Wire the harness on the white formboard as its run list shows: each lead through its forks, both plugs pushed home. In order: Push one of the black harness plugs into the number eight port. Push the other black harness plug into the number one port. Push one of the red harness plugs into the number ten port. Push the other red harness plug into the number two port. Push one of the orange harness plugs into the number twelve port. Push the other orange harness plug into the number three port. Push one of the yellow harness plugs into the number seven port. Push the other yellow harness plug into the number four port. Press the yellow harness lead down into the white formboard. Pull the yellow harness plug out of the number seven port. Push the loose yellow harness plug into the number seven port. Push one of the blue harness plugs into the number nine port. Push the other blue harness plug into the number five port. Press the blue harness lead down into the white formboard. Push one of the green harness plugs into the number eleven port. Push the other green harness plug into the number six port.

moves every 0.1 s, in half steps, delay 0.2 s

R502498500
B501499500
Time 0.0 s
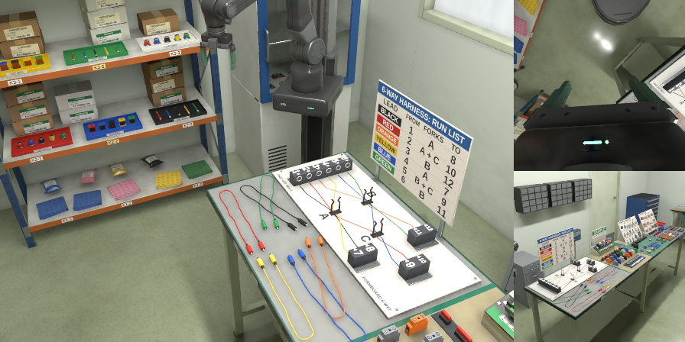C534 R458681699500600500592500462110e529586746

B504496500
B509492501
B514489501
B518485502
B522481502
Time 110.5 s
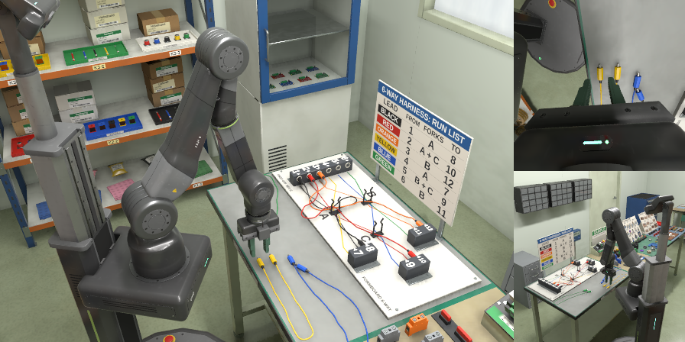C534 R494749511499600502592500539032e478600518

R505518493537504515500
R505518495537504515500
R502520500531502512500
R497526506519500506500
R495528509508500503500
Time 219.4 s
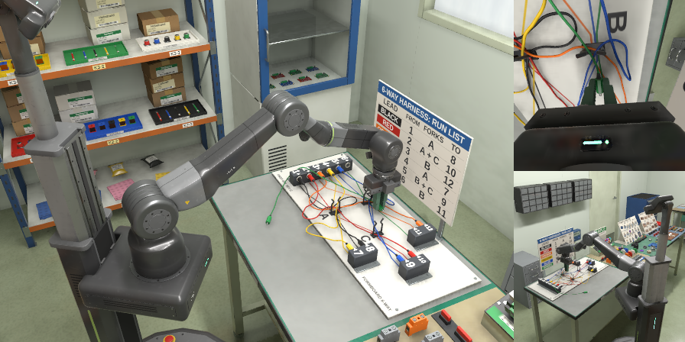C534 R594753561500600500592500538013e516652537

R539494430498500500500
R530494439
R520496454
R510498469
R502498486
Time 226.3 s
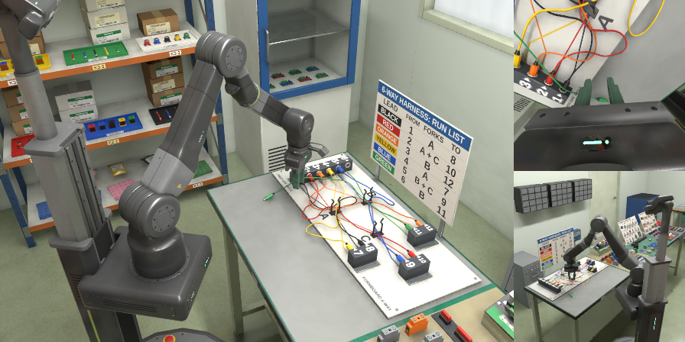C534 R524738580500600500469500405029e472609547

R451504522500410500500
R451506522500414502500
R451512522500422502500
R453528524502442500500
R453542522502466500500
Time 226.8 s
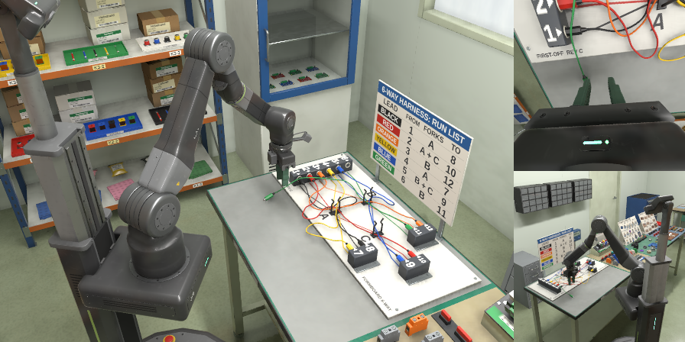C534 R511739586500600499550499413032e465608551

R464542516500484500500
R476530511
R487516505
hold
hold
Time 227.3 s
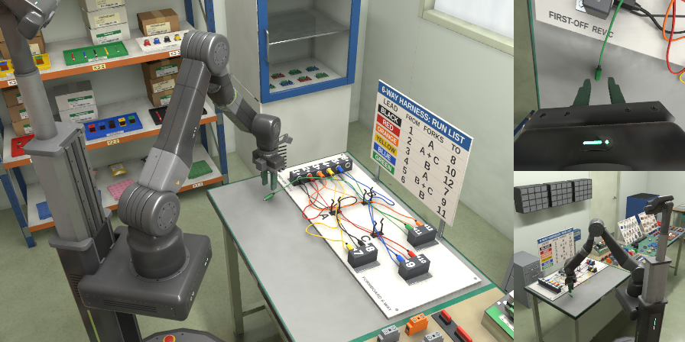C534 R502748591500600500569499427032e463612558

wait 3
R500500498
hold
hold
R500498498
hold
R500500498
R498502498505506495500
R498506498509510489500
R498512496512516481500
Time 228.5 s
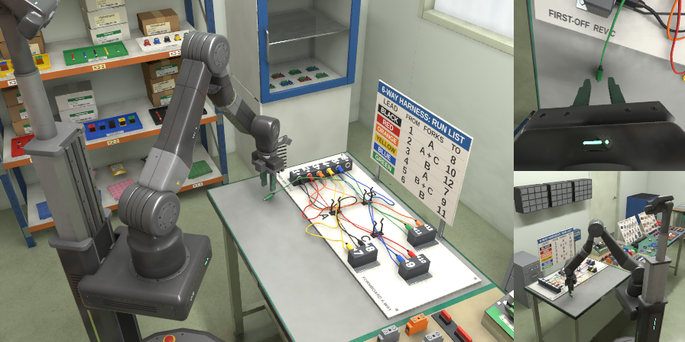C534 R502749591501600500568500427032e463612557

R500516496515520478500
R498516496517518480500
R502514496514516482500
R500518500512512487500
R500526504
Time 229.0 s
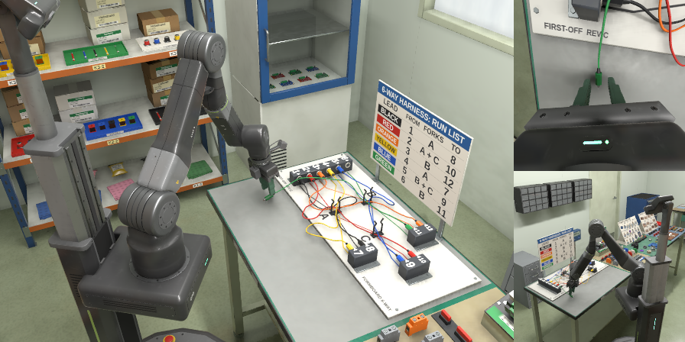C534 R502753590518598511556499417032e461613559

R502528502
R506522503
R502514500
hold
R500500498502500500500
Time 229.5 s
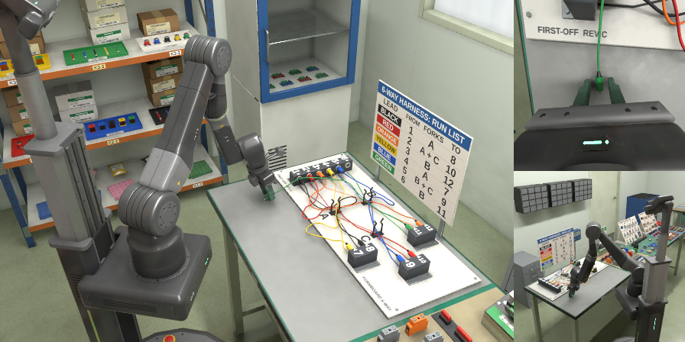C534 R503759591523597513552500415032e465617562

hold
R500498498500500500468
hold
hold
R498500498
